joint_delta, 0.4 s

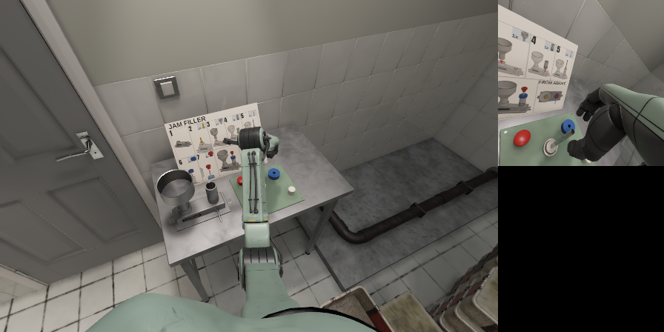R joints -47 30 93 -19 -87 24, 573 460 192, 6 2 -100, 95 31 7, 53, tips 19 20 149, 30 92 150, 8 92 150, -13 48 79. Torso joints 694. Base. Head 45 48. Camera 86 56 853, 48 47 -74, 70 -71 0

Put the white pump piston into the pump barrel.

R499483494497531511488t500508500i500493500m500493500r500500499 E499500
